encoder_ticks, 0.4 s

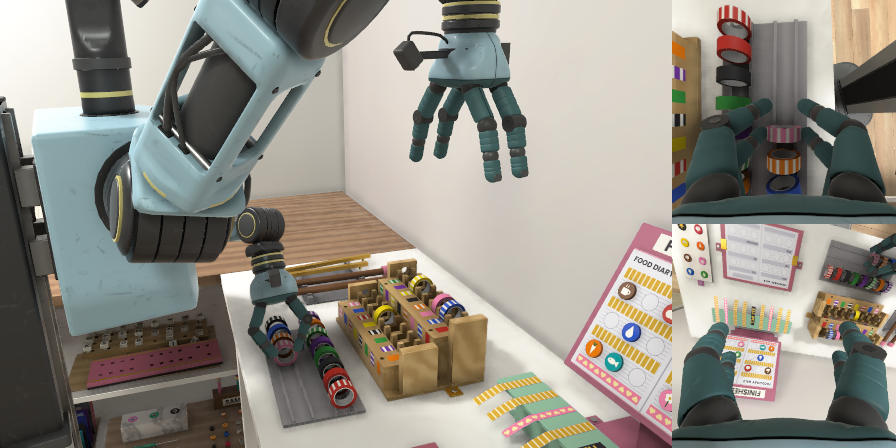R joints -12 133 36 104 -44 95 125, 392 -267 416, 0 0 -100, 0 100 0, 112, tips 19 -66 131, 19 66 131, -19 66 131, -19 -66 131. L joints 13 45 -49 134 56 -76 48, 280 42 50, -5 -50 -86, -97 23 -8, 25, tips 19 21 130, 19 -20 130, -19 -27 131, -19 27 131. Torso joints 709. Base. Camera -15 -735 532, 44 85 -30, 88 -47 -3
1917,3567,2462,3230,1549,3131,3470,112,19,-66,131,19,66,131,-19,66,131,-19,-66,131,2199,2561,1493,3569,2683,1182,2597,25,19,21,130,19,-20,130,-19,-27,131,-19,27,131,709,0,0,2048

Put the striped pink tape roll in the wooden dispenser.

1917,3567,2462,3229,1549,3131,3470,112,19,-66,131,19,66,131,-19,66,131,-19,-66,131,2287,2568,1578,3588,2781,1120,2597,24,19,21,130,19,-20,130,-19,-20,130,-19,21,130,709,0,0,2048
